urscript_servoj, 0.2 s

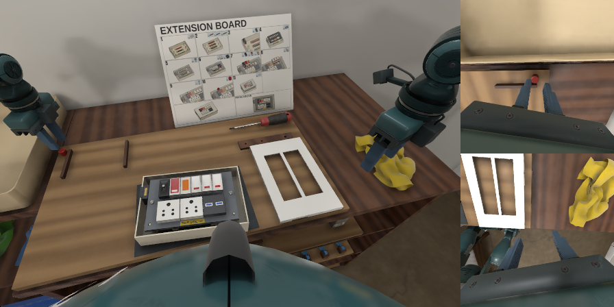R joints 73 67 -67 116 87 -99 19, 398 -301 162, 0 -1 -100, 49 -87 0, 60. L joints 75 53 -79 56 84 -84 90, 542 475 64, -1 -1 -100, 100 -2 -1, 25. Torso joints 381. Base. Head 0 49. Camera 107 0 507, 66 0 -75, 0 -100 0
servoj([1.2732, 1.1669, -1.1754, 2.0320, 1.5182, -1.7359, 0.3243]) # right
rq_move(116) # right
servoj([1.3014, 0.9300, -1.3735, 0.9689, 1.4609, -1.4699, 1.5778]) # left
rq_move(198) # left
set_torso([0.381])
set_base([0.000, 0.000, 0.0000])
set_head([-0.0038, 0.8510])

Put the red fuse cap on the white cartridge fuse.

servoj([1.2887, 0.9336, -1.3728, 0.9747, 1.4606, -1.4587, 1.5798]) # left
rq_move(205) # left
set_head([-0.0055, 0.8507])
